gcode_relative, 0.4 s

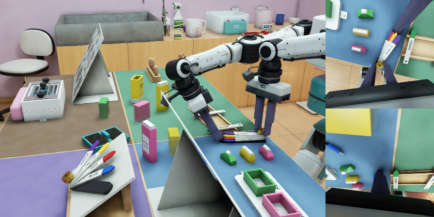R 540 -106 839, -45 23 -87, -44 -90 -1, 0. L 413 -41 860, 0 0 -100, 15 -99 0, 25. Base. Camera 1124 647 1342, -42 -82 -40, -89 46 -1

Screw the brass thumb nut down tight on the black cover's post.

T2 G91 G1 X0.0 Y0.0 Z0.0 A0.0 B0.0 C-42.3 S0.3
